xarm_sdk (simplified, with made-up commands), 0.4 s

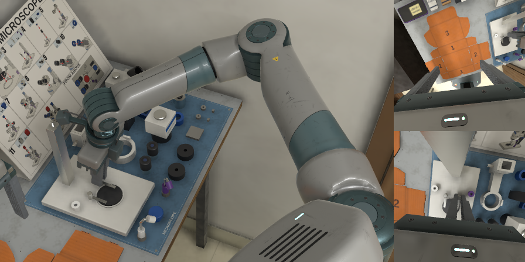R 656 -288 848, 17 3 -98, 20 -98 1, 10. L 588 32 1093, 0 0 -100, 0 -100 0, 128. Base. Camera 31 258 1969, 35 -54 -77, -84 -55 0
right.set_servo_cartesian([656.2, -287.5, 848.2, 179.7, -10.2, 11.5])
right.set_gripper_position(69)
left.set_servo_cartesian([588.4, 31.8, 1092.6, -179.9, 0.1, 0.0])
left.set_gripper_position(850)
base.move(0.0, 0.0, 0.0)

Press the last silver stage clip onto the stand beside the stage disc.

right.set_servo_cartesian([656.5, -287.2, 836.9, 179.7, -10.1, 11.5])
right.set_gripper_position(2)
left.set_servo_cartesian([588.4, 32.0, 1092.1, -179.9, 0.2, 0.0])
base.move(-0.2, 0.1, 0.0)
